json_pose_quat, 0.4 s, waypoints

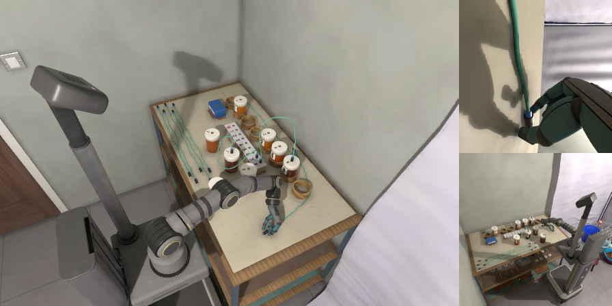R 484 -13 20, -68 -17 -72, 18 -98 6, 14, tips 11 20 105, 13 58 105, 5 36 62. Base. Camera 59 -500 1187, 30 61 -73, 90 -43 0
{"arm": {"position": [0.484, -0.013, 0.020], "rotation": [0.062, 0.924, 0.071, -0.371], "gripper": 0.014, "thumb": [0.011, 0.020, 0.105], "index": [0.013, 0.058, 0.105], "middle": [0.005, 0.036, 0.062]}, "base": [0.000, 0.000, 0.000]}

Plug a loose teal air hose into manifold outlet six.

{"arm": {"position": [0.484, -0.013, 0.019], "gripper": 0.000, "thumb": [0.013, 0.027, 0.105], "index": [0.013, 0.053, 0.105]}}
